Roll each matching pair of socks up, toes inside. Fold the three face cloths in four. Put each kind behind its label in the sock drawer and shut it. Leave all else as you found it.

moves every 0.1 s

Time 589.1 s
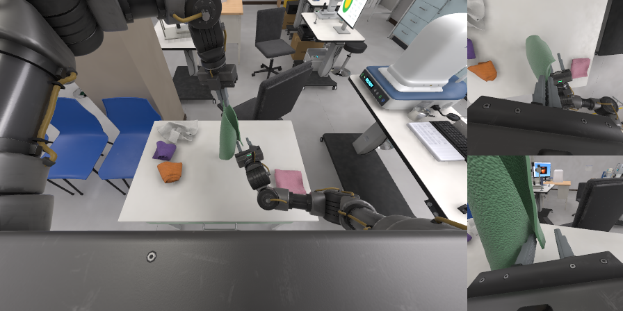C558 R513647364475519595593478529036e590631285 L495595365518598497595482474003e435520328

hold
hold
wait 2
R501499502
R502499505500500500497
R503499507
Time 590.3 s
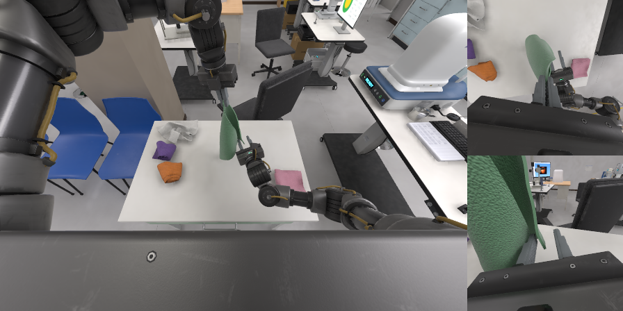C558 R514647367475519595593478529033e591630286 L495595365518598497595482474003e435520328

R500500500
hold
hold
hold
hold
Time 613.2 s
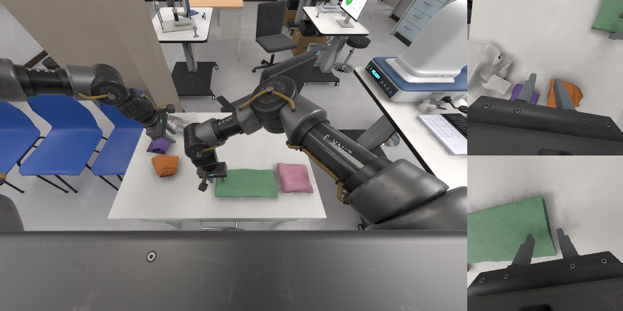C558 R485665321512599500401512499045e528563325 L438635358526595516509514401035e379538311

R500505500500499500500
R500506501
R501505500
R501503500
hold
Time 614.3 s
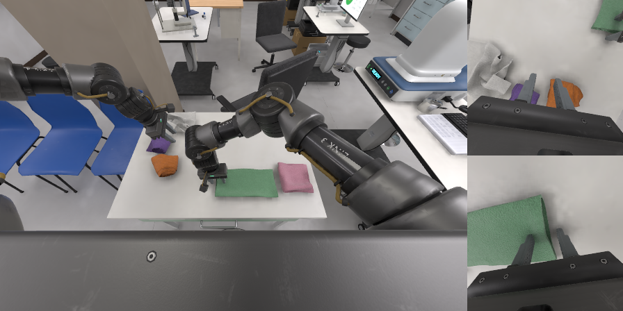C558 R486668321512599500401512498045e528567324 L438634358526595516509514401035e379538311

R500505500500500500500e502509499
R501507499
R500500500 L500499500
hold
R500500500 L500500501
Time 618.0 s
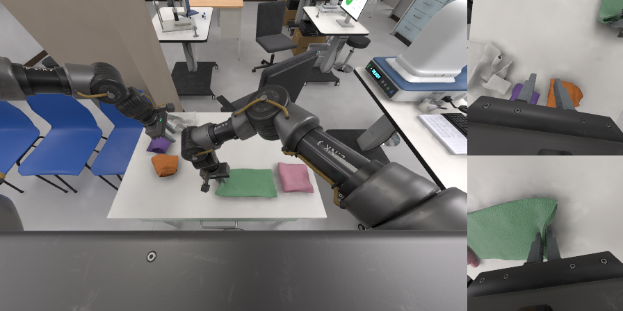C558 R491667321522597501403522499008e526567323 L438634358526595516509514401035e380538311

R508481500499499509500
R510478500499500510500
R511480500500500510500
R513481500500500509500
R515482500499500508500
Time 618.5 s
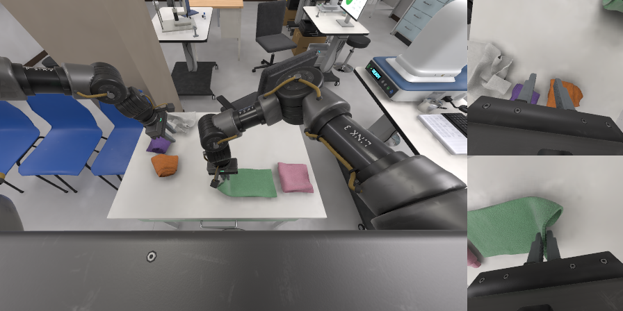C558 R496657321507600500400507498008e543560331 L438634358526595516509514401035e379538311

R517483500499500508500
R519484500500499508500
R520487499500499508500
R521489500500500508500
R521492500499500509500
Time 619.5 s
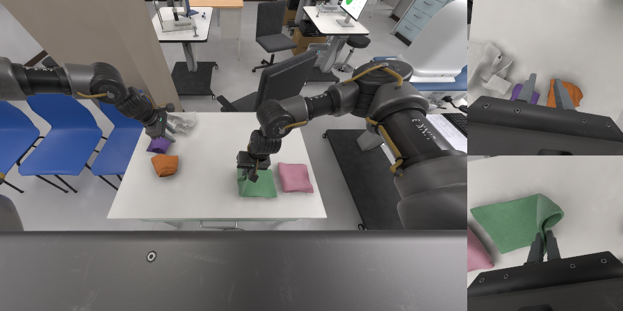C558 R516647321478597499403478496008e588558333 L438634358526595516509514401035e379538311

R522499499499500510500e549507485
R522502499499499510500e549510482
R522505500499499510500e549513479
R522508500500499510500
R521510500500500510500
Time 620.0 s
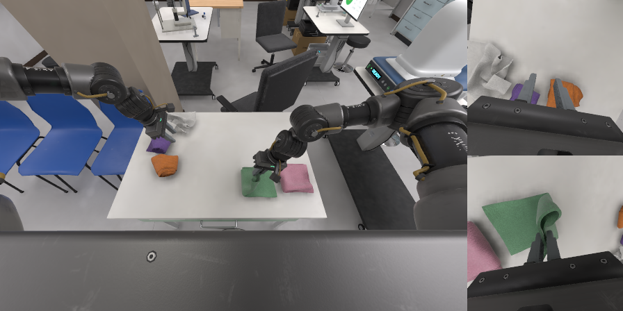C558 R526648321463593498407463496008e611563324 L438634358526595516509514401035e379538311

R520513500500500510500
R519513500500500510500
R517514500500500510500
R516515500500500510500
R515516500499500509500
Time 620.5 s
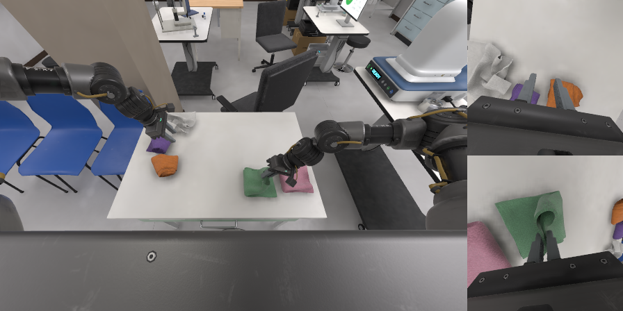C558 R536655322447585498415447496008e628572311 L438634358526595516509514401035e379538311

R513518499499500509500
R511518499500500509500
R509517499500500508500
R507512500500500505500
R504507500500500503500
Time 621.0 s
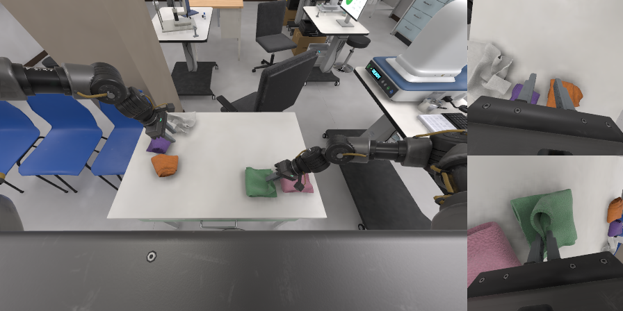C558 R541663321437577497423437496008e635578302 L438634358526595516509514401035e379538311

hold
hold
hold
R497498500500500500506
R495496500500500500517
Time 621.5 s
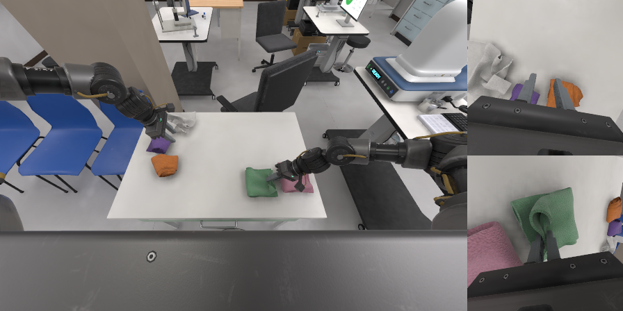C558 R541663322436576497424435496008e635579302 L438634358526595516509514401035e379538311

R495494500
R497492499500500500518
R499490499
R501489500500500500519
R502489500
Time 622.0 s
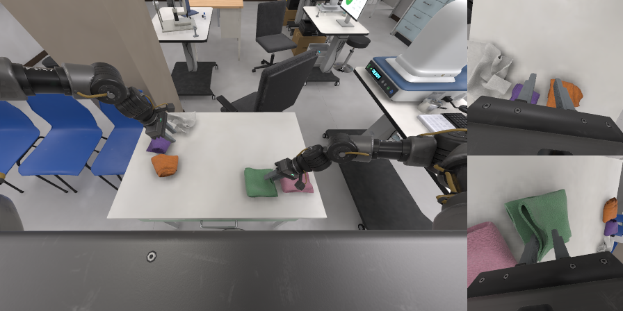C558 R540659321436576497424436496027e636577302 L438634358526595516509514401035e379538311

R503489500
R505489500
R508488501e506488498
R511487501
R513487500500500500503
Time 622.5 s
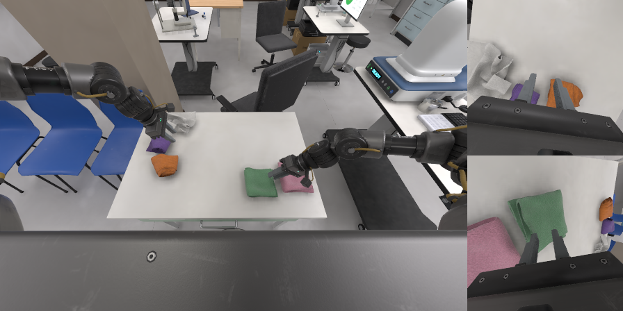C558 R544653322436576497424436496027e639572301 L438634358526595516509514401035e379538311

R512489500
R510492500
R506495500
hold
hold
hold
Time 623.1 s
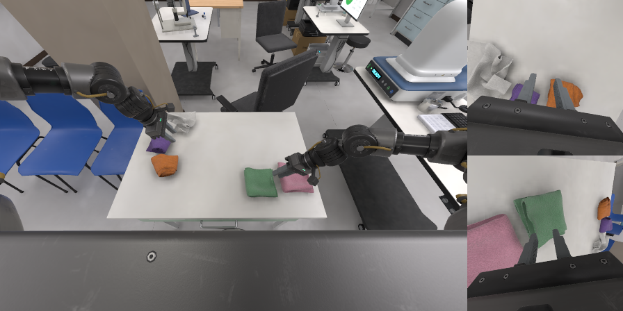C558 R547650322436576497424436496030e642569298 L438634358526595516509514401035e379538311

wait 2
L501501503501500503500
L502502507501500506500
L504504513502500510500
L505507517502500513500
L505509519502501515500
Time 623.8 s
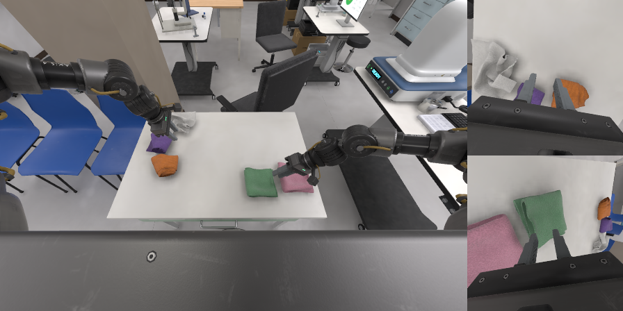C558 R547650322436577497424436496030e642569298 L439635363515597518507517402035e388536317

L503511519502501516500e539507523
L502512520503501516500e539511521
L502513520503500516500
L501514521503500516500e541513517
L501514521503500515500e540518515
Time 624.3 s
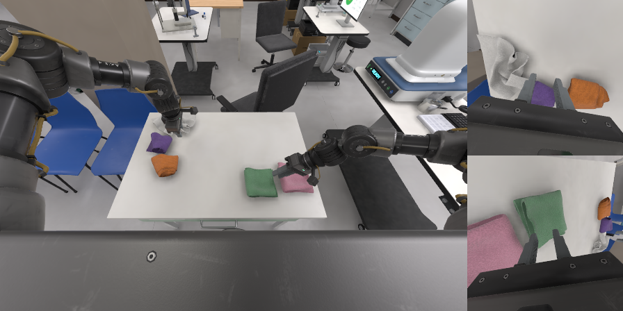C558 R547650322436577497424436496030e642569298 L440642373489597521501521402035e407541327

L500516521503501515500e541520513
L499517523505501515500e542521511
Re500500500 L498519524506501515500e539528508
L498520523506500514500e537531505
L498519519504500511500
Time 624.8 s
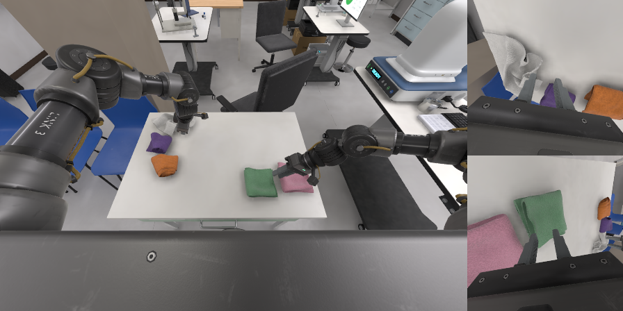C558 R547650322436576497424436496030e642569298 L440649383468591527494526404035e426553332

L498515515504500508500
L499508509503500505500
hold
hold
hold
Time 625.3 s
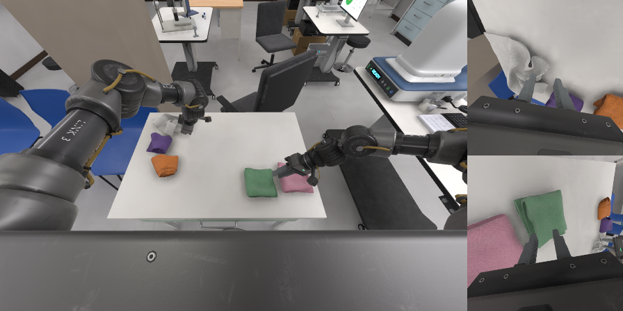C558 R547651322436576497424436496030e642569298 L439655388458586530492529405035e434559332

hold
L498503501499501500500
L497506501499501500497
L495510502499502500500
L494513502499502500500e494515498
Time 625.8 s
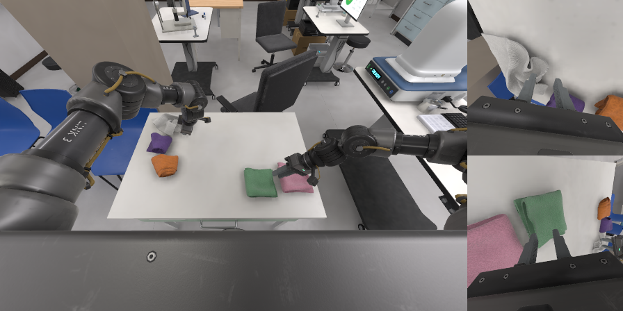C558 R547651322436576497424436496030e642569298 L438657388459586530490529405035e434560332

L493514503499502500500
L493515503499502499500
L493513505
L493513505
L496511504e501513498
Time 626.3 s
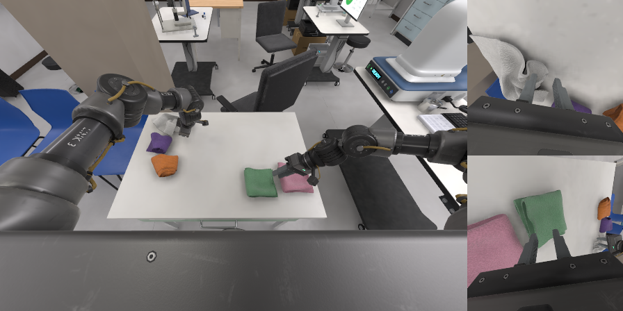C558 R547650322436577497424436496030e642569298 L435663390460587530488527405032e432567331

L497508502e499513498
L497504502
L498502500
hold
hold
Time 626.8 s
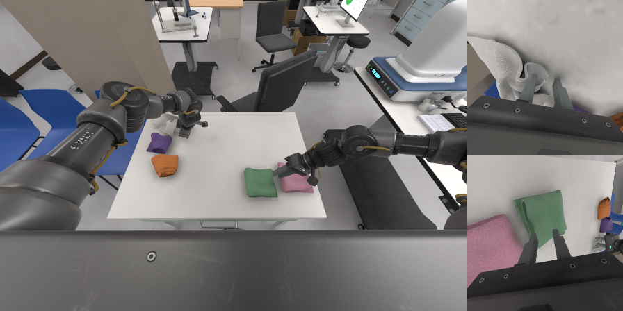C558 R547650322436576497424436496030e642569298 L434666391460587530488527405032e432570331

hold
L500500501500499501492
L500501501500499501483
hold
hold
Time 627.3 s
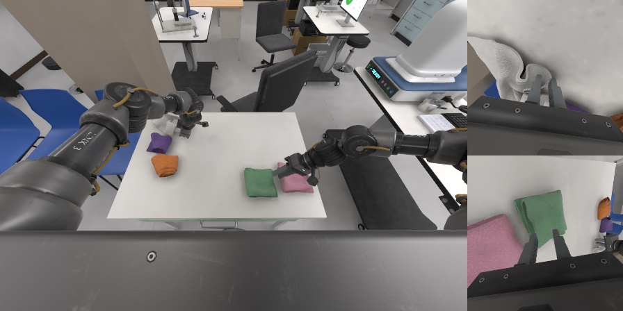C558 R547650322436576497424436496030e642569298 L434666391459586530488527404015e433571330

hold
L500501500500500500493
L500501500500500500493
L500501500500500500495
hold
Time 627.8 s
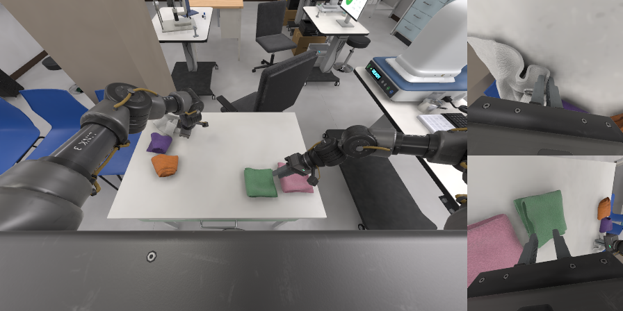C558 R547650322436576497424436496030e642569298 L434667391459586530488527404006e434571331

hold
hold
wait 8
R500498500 L499499499
R500492500e500492500 L499492499e499492500
R500482500e500483500 L499483500e500483500
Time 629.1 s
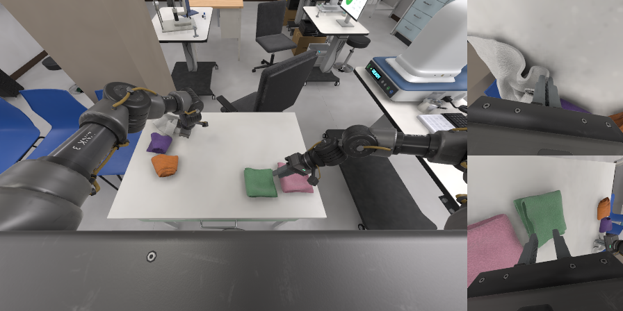C558 R547650322436576497424436496030e642569298 L434666391459586529488527404003e433571330

R499474500e500476500 L500475501e500475500
R500471499e501474500 L500471500e498473501
R500475500e500477500 L500475499e498476501
R500478500e500479500 L500478500e499478500
R499481500e499480501 L500481500e501480500
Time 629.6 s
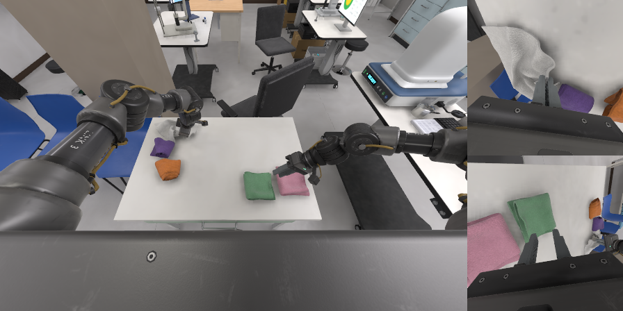C558 R547648322436576497424436496030e642568298 L434665391459586530489527404003e433570331

R500485500e499482501 L500484500e502483499
Re498489501 Le502491499
hold
hold
hold
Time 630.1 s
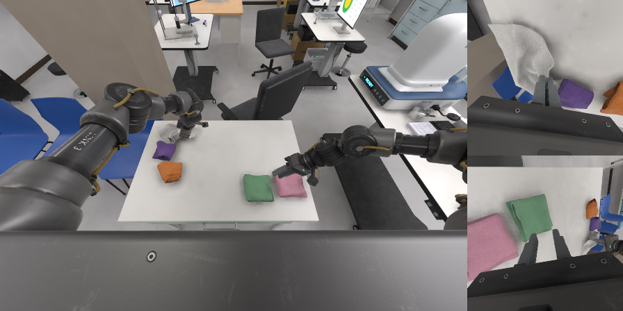C558 R547651322436576497424436496030e642569299 L434667391459586530488527404003e433571331

hold
L501498500
R499499500499501501500 L504495499499502501500
R497499500498502502500 L509491499498505501500
R496499501497505503500 L515485498495508502500
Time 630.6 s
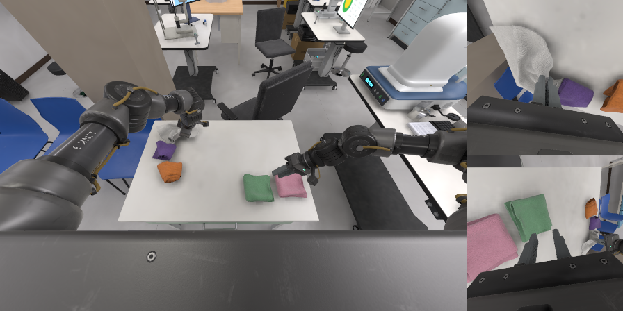C558 R547650322435576497424435498030e642569298 L435665391459586530486526404003e434570331

R495499501496506504500 L519480497494510502500
R494499501495507504500 L521477495493511503500
R493499500495507505500 L520477495493512503500
R492499500495508505500 L519478495492513503500
R492499501495509506500 L517478495491513503500
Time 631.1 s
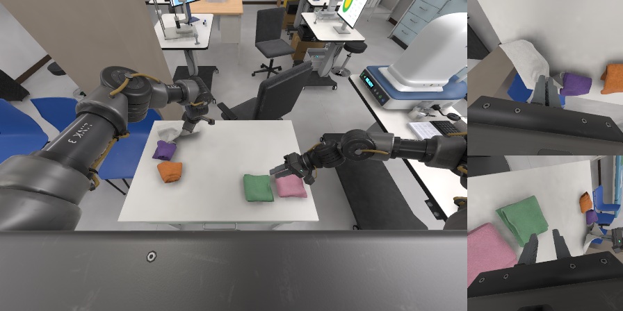C558 R544650322430571498429430510030e642572297 L444655390461588528469516406003e438561332

R491498502494509506500 L517477494490515503500
R490499502493510506500 L517477493490516503500
R490498502493511506500 L516477493490516502500
R489499501493511507503 L515478493490516502500
R490498502494510507500 L514478493491516502500
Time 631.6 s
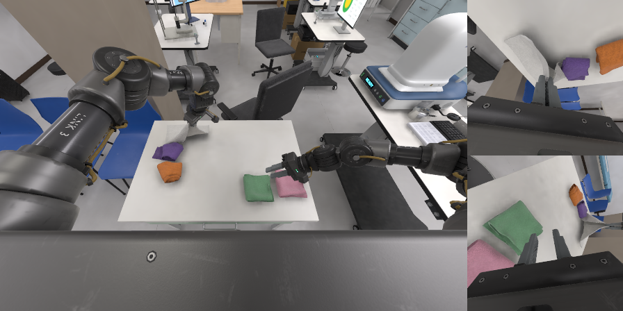C558 R539649323422563504441426532030e642576294 L453643386464591522443498418003e441552333

R490499502494510507500 L513479492491516503500
R490499502494510506500 L511480492491516503500e507479499
R490499501493510506500 L509480492491517502500e506477499
R490498502493510506500 L508481492491517501500e502476498
R490499501493510507500 L508482492491517501500
